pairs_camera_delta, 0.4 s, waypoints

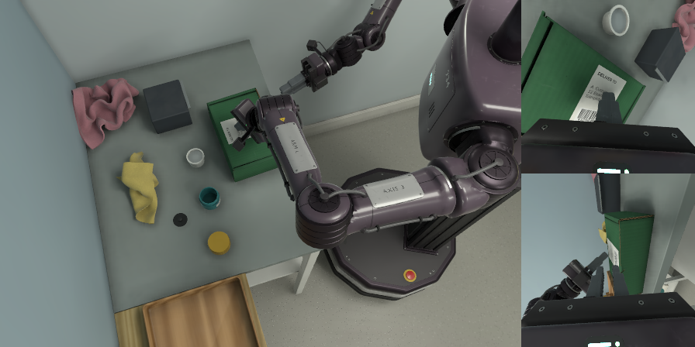R 69 -231 1240, -84 54 -1, 20 33 92, 14. L -57 -131 1214, -40 2 92, -64 -73 -26, 0. Base. Camera 1953, -1 -41 -91

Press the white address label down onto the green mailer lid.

R: position x=+16 y=-24 z=-2 rotation rx=+0.0 ry=-0.1 rz=-0.1 | L: position x=+14 y=+1 z=+16 rotation rx=+0.0 ry=+0.1 rz=+0.0 grip=+1 | base forward=+0 left=+0 turn_left=+0.0
